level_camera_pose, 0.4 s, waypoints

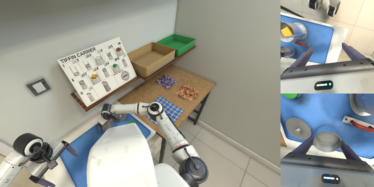R -304 846 562, -28 94 21, -58 1 -81, 112. L -397 662 199, 1 100 0, -40 0 -92, 128. Base. Camera 900, -3 69 73, 100 5 0
R424711390472594521442501419112 L401665300501600500460500408128 B500500500

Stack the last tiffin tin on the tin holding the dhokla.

R445682381473594520442501419107
